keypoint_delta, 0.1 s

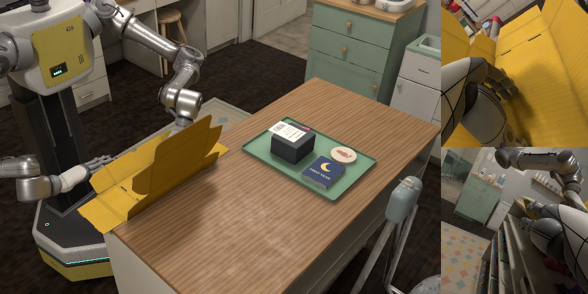R -454 1020 1103, 35 84 41, 70 -52 49, 40, tips 30 104 102, 29 155 105, 5 166 110, -18 155 107. L -170 964 1123, 0 100 -2, 44 1 90, 73, tips 11 -5 133, 25 -95 136, 7 -95 135, -12 -96 131. Base. Camera 1822, -1 62 79, 100 1 0

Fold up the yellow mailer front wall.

R505491496488501504497499506t500500500m500499500r500502497 L502517502497501496501500504t500496500i500502500m499500500r500499500 B500500500
